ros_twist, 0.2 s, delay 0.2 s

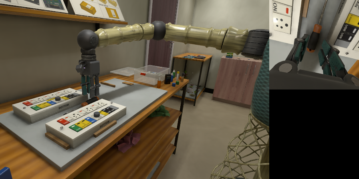R 848 -344 863, -1 -1 -100, 66 -75 0, 39. Base. Camera 841 389 1138, -26 -91 -34, -97 25 5

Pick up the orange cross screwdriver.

twist: {linear: {x: -0.010, y: 0.001, z: -0.060}, angular: {x: 0.00, y: 0.00, z: -0.03}}
gripper: {position: 0.039}
cmd_vel: {linear: {x: 0.000, y: 0.000}, angular: {z: 0.00}}
